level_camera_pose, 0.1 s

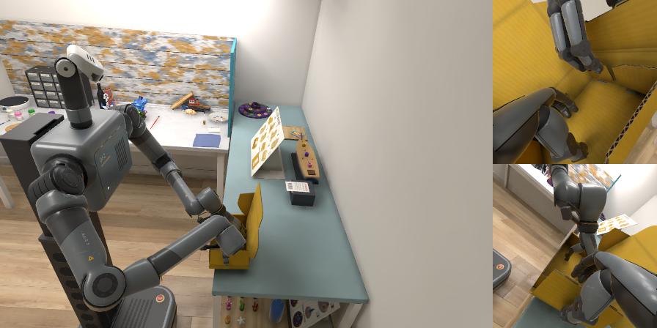R -10 884 703, 1 100 1, 3 -1 100, 55, tips 17 11 123, 27 82 124, 6 82 125, -16 82 121. L -1 960 831, 1 100 -1, -97 1 26, 58, tips 15 -11 123, 27 -85 125, 6 -84 124, -16 -87 121. Base. Camera 1838, 4 56 83, 100 -7 0
R498721426501600501503499600055t500500500i500500500m500500500r500500500 L500740458501600499403501526058t500500500i500500500m500500500r500500500 B500500500

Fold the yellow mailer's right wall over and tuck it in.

R497714423501600508508492599054t500501500m500500499 L499743458500600499403500526061t502502501i499501500m500498501
